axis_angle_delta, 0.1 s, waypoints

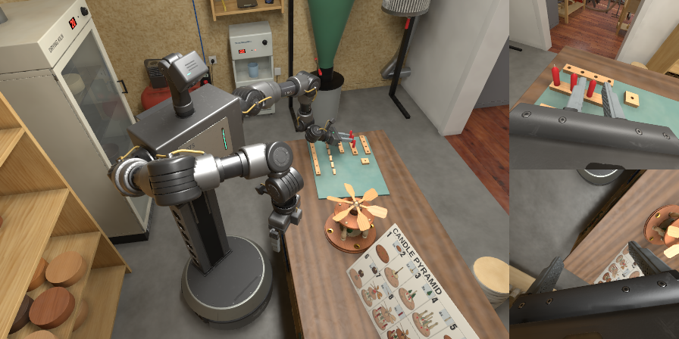R 520 -44 421, 0 0 -100, -26 97 0, 110. L 254 792 98, 54 77 -34, 81 -58 0, 28. Base. Camera 867 -446 1219, -53 47 -71, 72 69 -8

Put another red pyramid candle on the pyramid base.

right position: 0.0 0.0 0.0; rotation: 0.81 -0.09 -0.58 0.3
left position: 0.4 0.4 -0.5; rotation: -0.24 0.95 0.22 0.1
base: 0.0 0.0 0.0
